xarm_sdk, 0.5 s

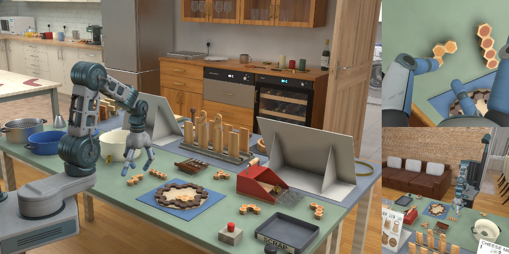R 506 146 79, 0 -1 -100, 54 -84 0, 36, tips 0 -28 158, 124 0 138, 0 27 158, -124 0 138. Base. Camera -206 -1278 765, 54 78 -31, 82 -57 0
arm.set_servo_cartesian([506.3, 146.4, 79.3, 179.9, 0.4, 32.8])
arm.set_gripper_position(191)
arm.move_thumb(0.0, -27.7, 157.7)
arm.move_index(124.1, 0.0, 138.1)
arm.move_middle(0.0, 27.4, 157.7)
arm.move_ring(-124.1, 0.0, 138.1)
base.move(0.0, 0.0, 0.0)

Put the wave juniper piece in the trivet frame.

arm.set_servo_cartesian([499.7, 173.8, 54.2, 180.1, 0.2, 36.0])
arm.set_gripper_position(190)
arm.move_index(123.6, 0.0, 137.9)
arm.move_middle(0.0, 27.3, 157.7)
arm.move_ring(-123.6, 0.0, 137.8)
